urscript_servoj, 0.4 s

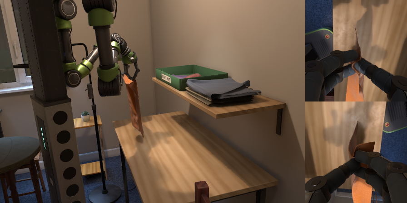R joints -54 1 128 -44 -104 -132, 370 23 412, 10 -3 -99, -96 27 -10, 0, tips 0 -3 146, 12 6 147, -12 2 146. L joints 11 -9 139 23 -89 155, 433 238 412, 10 -4 -99, 92 -37 10, 0, tips 0 7 143, 12 -6 145, -12 -6 145. Torso joints 832. Base. Camera -425 -1228 670, 57 77 -27, 79 -61 -6
servoj([-0.9339, 0.0191, 2.2378, -0.7678, -1.8216, -2.3008]) # right
rq_move(255) # right
set_thumb([0.000, -0.003, 0.146]) # right
set_index([0.012, 0.006, 0.147]) # right
set_middle([-0.012, 0.002, 0.146]) # right
servoj([0.1890, -0.1502, 2.4174, 0.3993, -1.5528, 2.7105]) # left
rq_move(255) # left
set_thumb([0.000, 0.007, 0.143]) # left
set_index([0.012, -0.006, 0.145]) # left
set_middle([-0.012, -0.006, 0.145]) # left
set_torso([0.832])
set_base([0.000, 0.000, 0.0000])

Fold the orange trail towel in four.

servoj([-0.9296, 0.0332, 2.2184, -0.7645, -1.8180, -2.3011]) # right
set_thumb([0.000, 0.010, 0.139]) # right
set_index([0.012, -0.005, 0.142]) # right
set_middle([-0.012, -0.007, 0.142]) # right
servoj([0.2005, -0.1388, 2.3995, 0.4074, -1.5527, 2.7028]) # left
set_thumb([0.000, 0.000, 0.140]) # left
set_index([0.012, -0.001, 0.143]) # left
set_middle([-0.012, -0.001, 0.143]) # left
set_base([-0.071, -0.075, -0.0016])
